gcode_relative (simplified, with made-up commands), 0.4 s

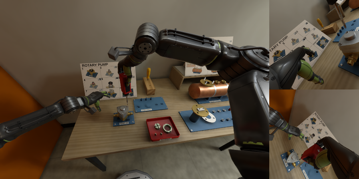R 474 -18 303, -1 2 -100, 87 49 0, 35, tips 23 23 124, 20 74 126, 2 73 126, -13 65 122, -28 85 110. L 541 140 88, 29 -18 -94, -79 51 -34, 92, tips 15 7 124, 23 -100 126, 6 -100 125, -10 -40 66, -21 -39 60. Base. Head -8 40. Camera 107 -11 556, 76 -11 -65, -14 -99 0

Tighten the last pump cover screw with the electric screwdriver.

T1 G91 G1 X0.5 Y0.2 Z-5.1 A0.4 B0.0 C0.0 S19.8
